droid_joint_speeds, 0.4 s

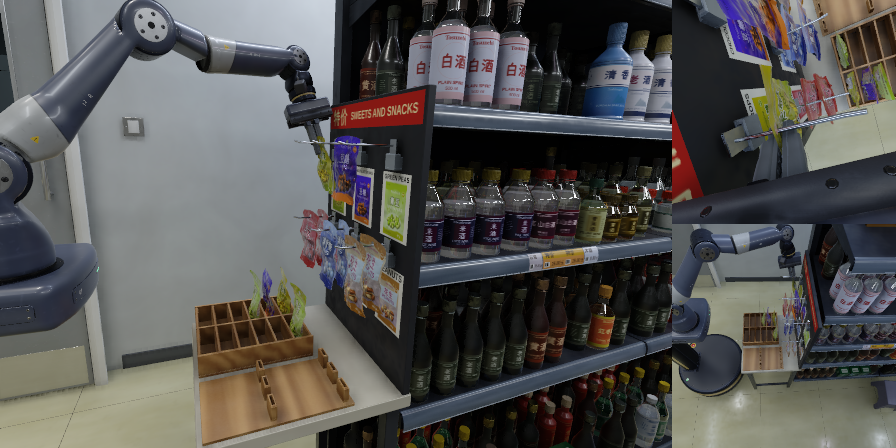R joints -18 49 38 -20 85 -69, 678 124 1185, 25 -28 -93, -97 1 -26, 2. Torso joints 583. Camera 370 -758 1203, 37 90 -22, 93 -37 3

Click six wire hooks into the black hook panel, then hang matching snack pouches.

[-0.01, 0.00, 0.03, -0.06, -0.15, 0.06, 1.00, 0.000]
